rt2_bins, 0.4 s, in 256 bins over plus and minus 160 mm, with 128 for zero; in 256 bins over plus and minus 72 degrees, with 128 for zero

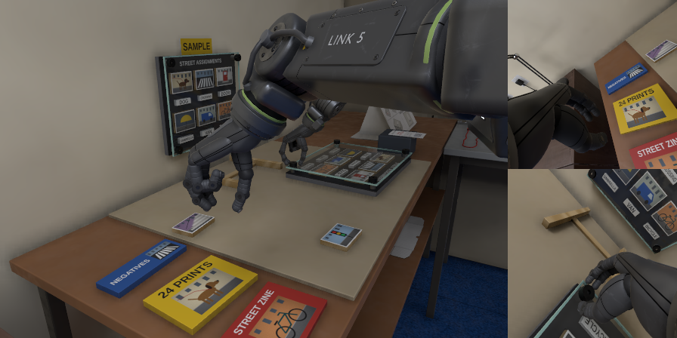R 495 -323 60, -2 0 -100, 99 -14 -2, 27, tips 12 21 104, 20 60 105, 5 60 105, -8 34 48, -18 33 44. L 462 299 202, 0 0 -100, -100 0 0, 25, tips 12 -20 104, 20 -58 106, 5 -59 105, -8 -34 55, -18 -33 50. Base. Camera 288 700 394, 29 -90 -32, -95 -30 -2

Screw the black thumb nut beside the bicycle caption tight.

0 128 127 128 128 127 183 154 128 128 128 128 128 128 128 128 128 128 128 132 128 128 130 128 128 128 128 128 128 176 128 128 128 128 128 128 128 128 128 128 128 128 128 128 128 128 128 128
